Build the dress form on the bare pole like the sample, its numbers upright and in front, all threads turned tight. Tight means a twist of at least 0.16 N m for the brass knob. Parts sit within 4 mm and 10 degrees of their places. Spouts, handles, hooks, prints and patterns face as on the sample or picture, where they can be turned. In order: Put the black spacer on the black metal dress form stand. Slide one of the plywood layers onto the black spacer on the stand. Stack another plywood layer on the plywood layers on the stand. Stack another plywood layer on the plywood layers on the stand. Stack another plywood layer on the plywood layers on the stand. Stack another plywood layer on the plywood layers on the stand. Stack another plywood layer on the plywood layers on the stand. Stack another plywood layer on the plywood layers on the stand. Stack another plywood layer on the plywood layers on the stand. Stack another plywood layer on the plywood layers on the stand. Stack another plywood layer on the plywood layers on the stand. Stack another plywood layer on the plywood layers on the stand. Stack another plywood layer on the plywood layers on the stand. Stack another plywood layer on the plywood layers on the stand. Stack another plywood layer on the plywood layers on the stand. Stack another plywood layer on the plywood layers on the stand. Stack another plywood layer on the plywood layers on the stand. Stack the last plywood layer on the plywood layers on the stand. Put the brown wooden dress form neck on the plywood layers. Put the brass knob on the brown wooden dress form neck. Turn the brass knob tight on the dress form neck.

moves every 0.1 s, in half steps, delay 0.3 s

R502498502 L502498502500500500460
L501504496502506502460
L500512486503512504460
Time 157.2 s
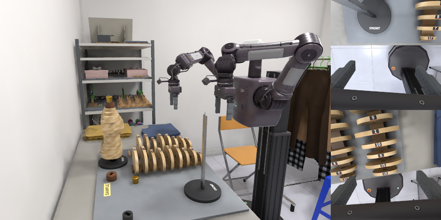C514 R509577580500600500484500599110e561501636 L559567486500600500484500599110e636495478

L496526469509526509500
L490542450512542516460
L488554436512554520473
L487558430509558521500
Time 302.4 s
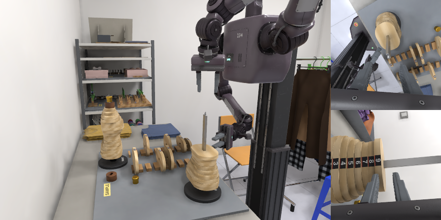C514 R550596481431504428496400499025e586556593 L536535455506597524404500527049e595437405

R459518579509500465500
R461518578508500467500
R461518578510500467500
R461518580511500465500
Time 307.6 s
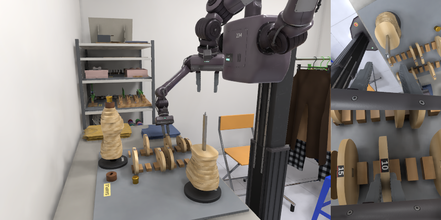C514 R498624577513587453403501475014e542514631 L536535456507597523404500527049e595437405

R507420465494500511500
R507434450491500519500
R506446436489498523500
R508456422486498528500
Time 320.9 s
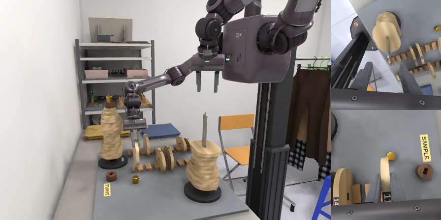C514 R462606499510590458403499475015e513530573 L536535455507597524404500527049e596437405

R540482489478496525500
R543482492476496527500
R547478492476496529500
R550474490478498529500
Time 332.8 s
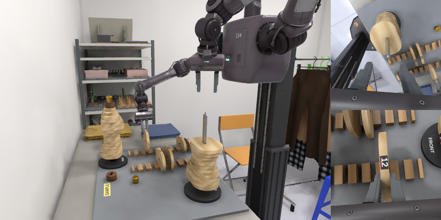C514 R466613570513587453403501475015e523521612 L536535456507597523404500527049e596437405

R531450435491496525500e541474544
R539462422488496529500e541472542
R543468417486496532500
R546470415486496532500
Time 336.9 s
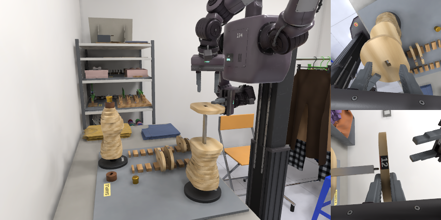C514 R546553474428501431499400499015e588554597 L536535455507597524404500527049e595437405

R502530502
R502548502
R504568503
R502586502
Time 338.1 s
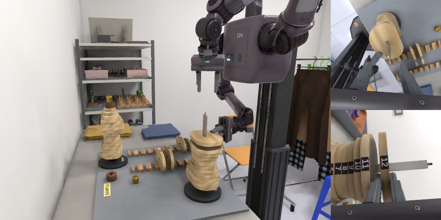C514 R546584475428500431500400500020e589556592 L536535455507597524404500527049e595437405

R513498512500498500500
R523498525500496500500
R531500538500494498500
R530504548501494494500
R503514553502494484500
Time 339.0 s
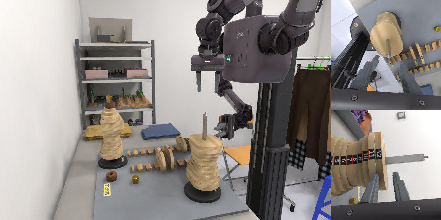C514 R551586485432506427493400498025e588551603 L536535455506597524404500527049e595437405

R447530547509498465500
R450530546511500465500e444464541
R450530546511498465500
R448532544509498465500
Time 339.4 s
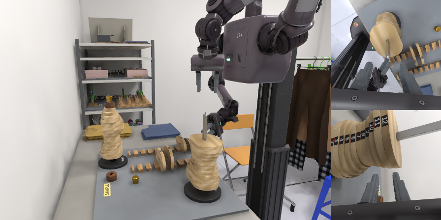C514 R539592495438528426468406491025e578544616 L536535455507597524404500527049e595437405

R448534542509500465500
R450532542511500465500
R452532540512500467500
R455530538512502467500
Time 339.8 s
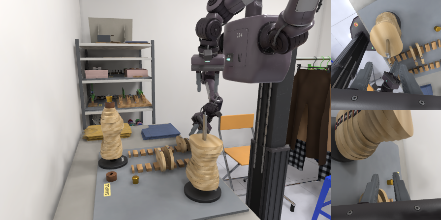C514 R527599505450548428444419485025e566536624 L536535455506597524404500527049e595437405

R459526537511502465500
R463522533511502465500
R466522532513502465500
R470518530513500465500
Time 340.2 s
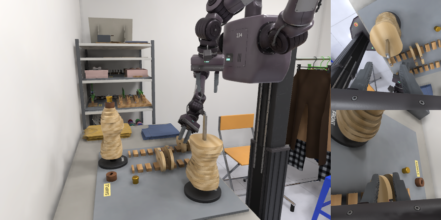C514 R516607514464565434425437479025e556528628 L536535455507597523404500527049e595437405

R474516527513500465500
R476514525515502466500
R478512525515502466500
R479508523514502468500
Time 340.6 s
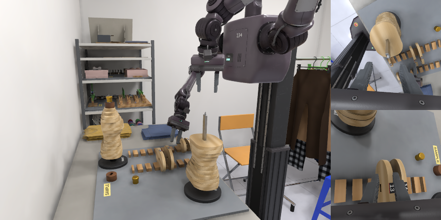C514 R507612521482578440411461476025e548526626 L536535455507597523404500527049e595437405

R481508522512500469500
R488506517509500477500
R495502509506500487500
R501500504503500494500
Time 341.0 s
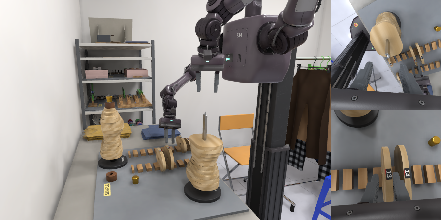C514 R502614527502586449404487475025e540529620 L536535455507597523404500527049e595437405

hold
hold
hold
hold
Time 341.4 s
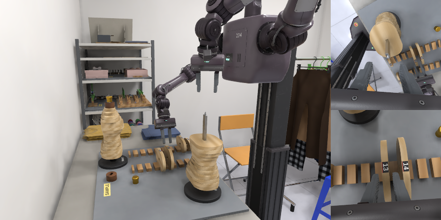C514 R499615529512587453403500475025e536530616 L536535455507597523404500527049e596437405

hold
hold
R500498498
hold
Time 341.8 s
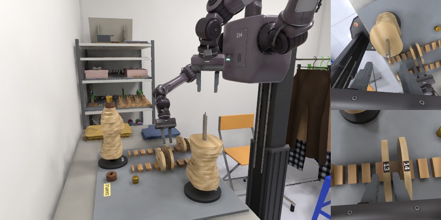C514 R499615529512587453403500475025e536530616 L536535455507597523404500527049e596437405

hold
hold
R502506500
R502516498
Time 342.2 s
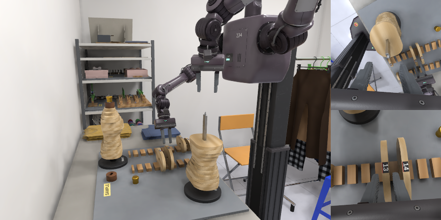C514 R499615529512587453403500475025e536530616 L536535455507597523404500527049e596437405

R502530498
R502538498
R502532498
R502520498
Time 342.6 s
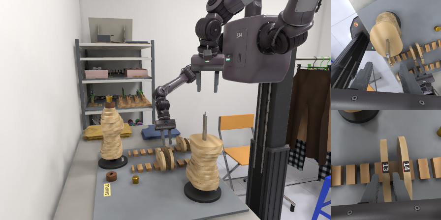C514 R499618529512587453403500475025e536531615 L536535455507597523404500527049e596437405

R502510500
hold
R502498500
R502498500500500500476
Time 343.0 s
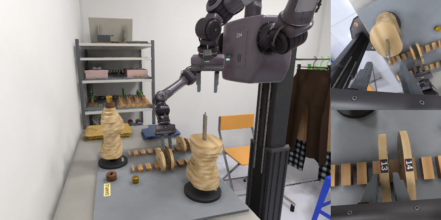C514 R499624528513587453403500475025e536534612 L536535455507597523404500527049e596437405

hold
hold
hold
hold
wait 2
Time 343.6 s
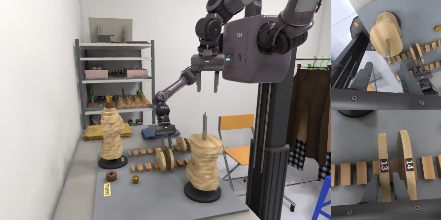C514 R499625528513587453403500475021e536534612 L536535455507597523404500527049e596437405

hold
R502482498
R503462496
R506438489
R509420479500500502500
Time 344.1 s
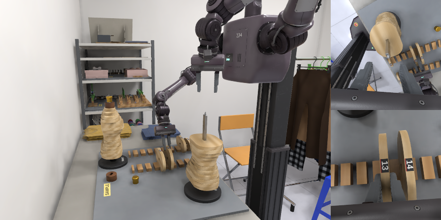C514 R499624528513587453403501475015e536534612 L536535455507597523404500527049e596437405

R510416473497498506500
R512424473495498509500
R513438476492496517500
R515452480489494523500
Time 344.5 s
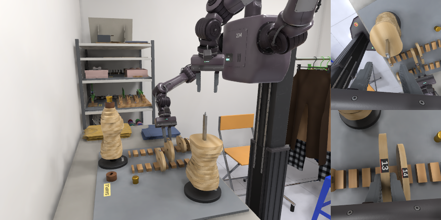C514 R500610525511587453403499475015e535531615 L536535455507597523404500527049e596437405

R516464484486494528500
R516470486486494532500
R516472486486494532500
R516472484484496532500
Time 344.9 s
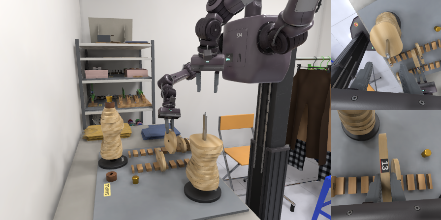C514 R502598520500585447405483472015e537527620 L536535455507597524404500527049e596437405

R515468478484496532500
R516462474485496534500
R516458470485498534500
R519454466484502532500
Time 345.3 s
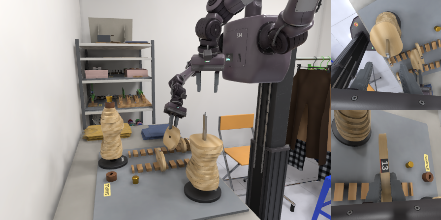C514 R506592516482576438414457472015e544521628 L536535455507597524404500527049e596437405

R517448462484502532500
R518442458483504534500
R517438452483506534500
R517434450484506532500
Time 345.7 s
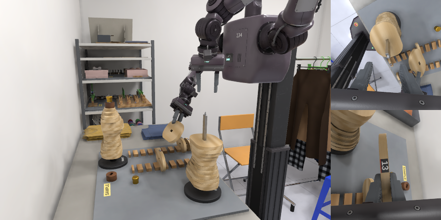C514 R509582509465562430428434477015e550520631 L536535455507597524404500527049e595437405

R517430448484506532500
R518428444482508532500
R524432445484510532500e542574439
R529440447488508533500e543568435
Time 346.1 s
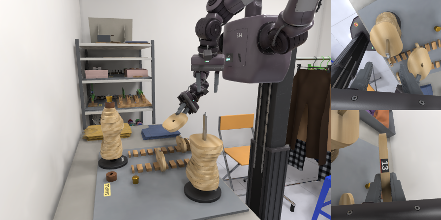C514 R512568499449543426446417489015e557529627 L536535455507597523404500527049e595437405

R539450451490508533500
R550460454492508531500
R564474460498506528500
R575488464503504527500
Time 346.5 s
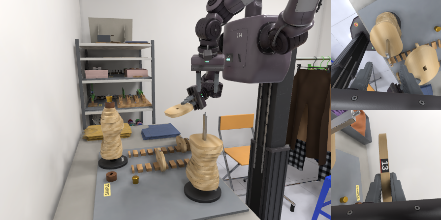C514 R517555486436521426467405501015e567544615 L536535455507597523404500527049e595437405

R583500467505504527500
R582508473505504523500
R563508480504504517500
R540506489503502510500
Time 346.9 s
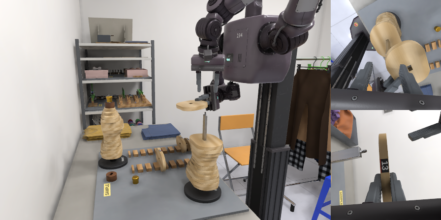C514 R532550477430506429488401503015e579553602 L536535455507597524404500527049e595437405

R519504496
hold
R499498504500500502500
hold
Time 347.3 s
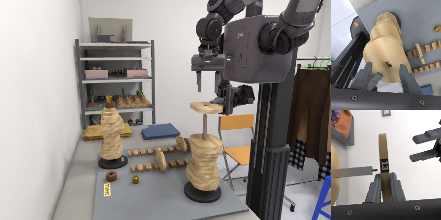C514 R544552473428501431499400500015e588555595 L536535455506597524404500527049e595437405

hold
hold
hold
hold
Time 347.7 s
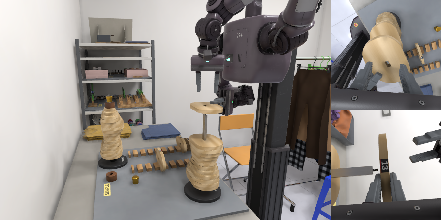C514 R544552473428500431500400500015e588555595 L536535455507597524404500527049e595437405

R501498504
hold
R503498504
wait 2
R502504502
R502508502
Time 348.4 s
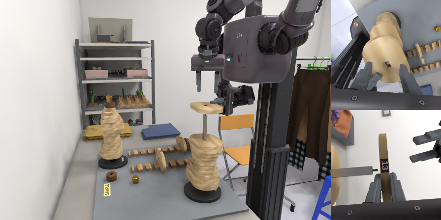C514 R544552473428500431500400500015e588555595 L536535455507597524404500527049e595437405

R500514502
R499520504
R501522504
R502524502
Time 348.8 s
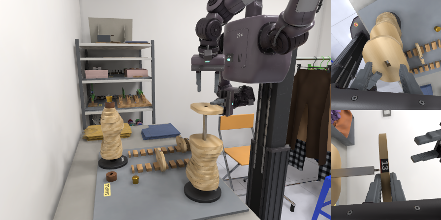C514 R544553473428500431500400500015e588555595 L536535455507597524404500527049e595437405

R502536502
R502550502
R502570502
R502580502
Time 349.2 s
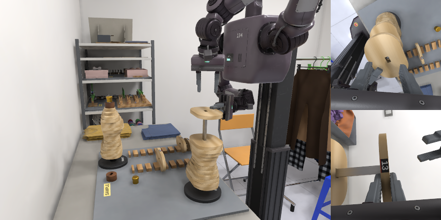C514 R544559473428500431500400500015e588555595 L536535455507597524404500527049e595437405

R501564504
R502540502500500498510
R502518502
hold
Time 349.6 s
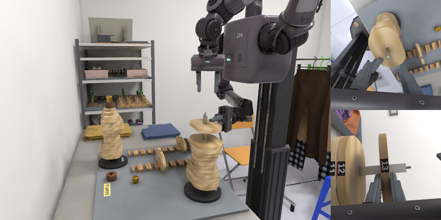C514 R544573473428500431500400500015e588555594 L536535455507597524404500527049e595437405

hold
hold
hold
hold
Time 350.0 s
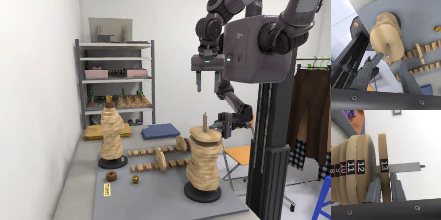C514 R544579473428501431499400500023e589556593 L536535455506597524404500527049e595437405

hold
R514504514500496502500
R529510528500494500500
R537510541500494498500
R534508549501494496500
R509518552502494486500
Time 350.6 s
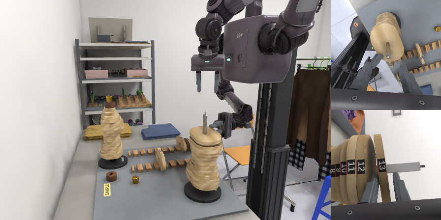C514 R545579474428501430500400499025e588555594 L536535455507597524404500527049e595437405

R479528550503494474500e469478550
R459534547506496469500e459476549
R453538546508496467500
R454538544508496467500
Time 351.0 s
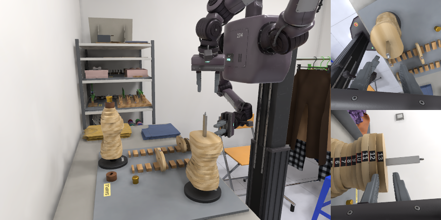C514 R551582483432505427494400498025e588551604 L536535455506597524404500527049e595437405

R454536542508498467500
R454534540508498467500
R454532540508498467500
R453530538508498467500
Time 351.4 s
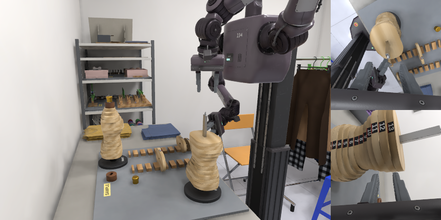C514 R541591493438526425469405493025e579545614 L536535455507597524404500527049e595437405

R451530536509500465500
R453530534509500465500
R453528532510500467500
R453526532510500467500
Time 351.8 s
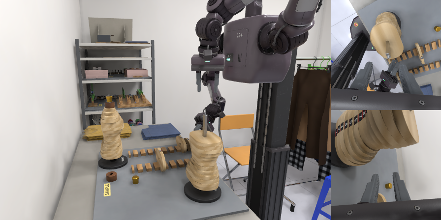C514 R530598502449545427446417486025e569538622 L536535455506597524404500527049e595437405

R454524530511502465500
R454522528511502465500
R454522528512502467500
R454522528512502467500
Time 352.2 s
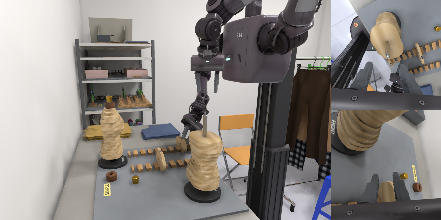C514 R519605509463562431427435481025e558531626 L536535455507597523404500527049e595437405

R454522528513502465500
R456520528513502465500
R456520526513502465500
R456520526513500465500
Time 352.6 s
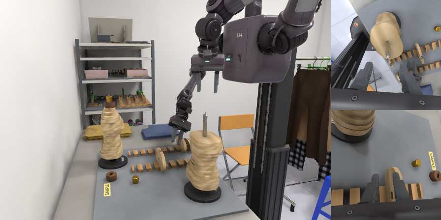C514 R508610516479575438412457478025e549529625 L536535455507597523404500527049e595437405

R456518526512500467500
R457516522514498474500
R463514517515496482500
R481508510510498489500
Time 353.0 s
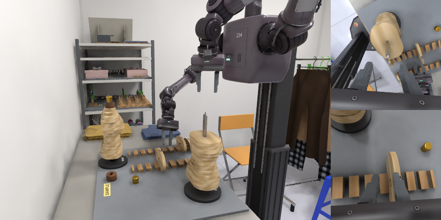C514 R497615522499584445404484477025e540532617 L536535455506597523404500527049e595437405

hold
hold
hold
hold
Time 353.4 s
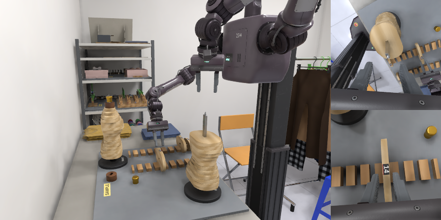C514 R489618525513587452403501475025e531534608 L536535455507597523404500527049e596437405

hold
R498498498
R501498496
hold
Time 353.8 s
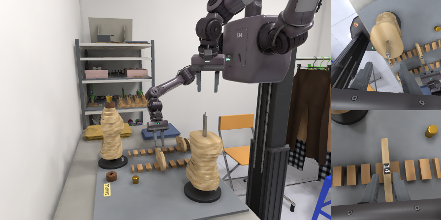C514 R489618526513587453403501475025e531534608 L536535455506597523404500527049e596437405

hold
hold
hold
R502508500
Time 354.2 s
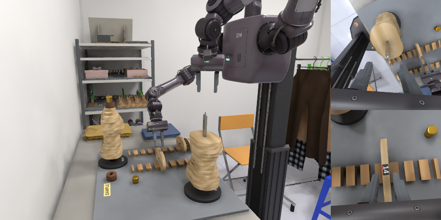C514 R489618525513587453403501475025e530534607 L536535455507597523404500527049e596437405

R502518500
R502528498
R502536498
R502532500
